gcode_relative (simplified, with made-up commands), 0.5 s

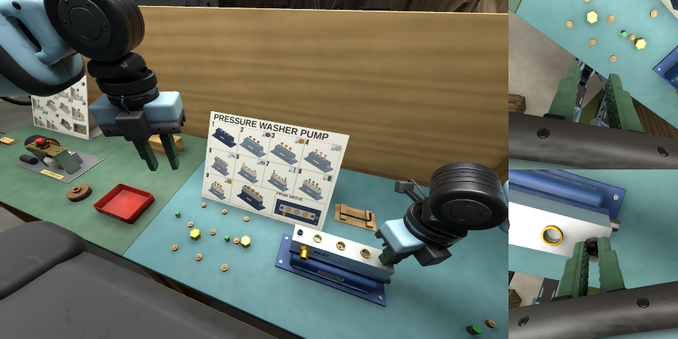R 411 -186 134, 0 0 -100, 47 -88 0, 12. L 351 276 315, 0 0 -100, 42 -91 0, 28. Base. Camera 156 28 545, 69 25 -68, 34 -94 0

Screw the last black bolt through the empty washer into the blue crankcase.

T1 G91 G1 X-0.2 Y-0.2 Z-0.2 A0.4 B0.1 C-56.1 S0.0
